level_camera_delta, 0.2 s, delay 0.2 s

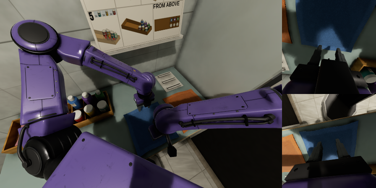R 83 506 120, 0 100 -1, -91 0 -41, 44. L 15 506 275, -1 100 0, -91 -1 -41, 47. Base. Head 22 54. Camera 1389, 0 81 59, 100 0 0

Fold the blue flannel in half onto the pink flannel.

R501546500501501500500 L501546501500500500500 B500500500
